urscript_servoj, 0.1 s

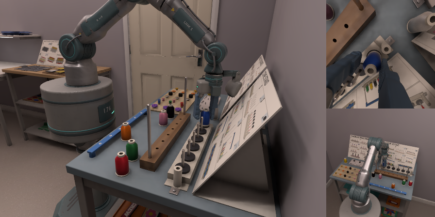R joints 5 51 81 0 48 60, 676 -62 67, 0 0 -100, 91 42 0, 46. Torso joints 236. Base. Camera 716 -834 395, -27 89 -37, 95 30 1
servoj([0.0948, 0.8843, 1.4159, -0.0022, 0.8370, 1.0483])
rq_move(124)
set_torso([0.236])
set_base([0.000, 0.000, 0.0000])

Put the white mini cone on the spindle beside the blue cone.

servoj([0.0922, 0.8459, 1.4072, -0.0021, 0.8833, 1.0507])
set_base([0.000, 0.000, -0.0001])
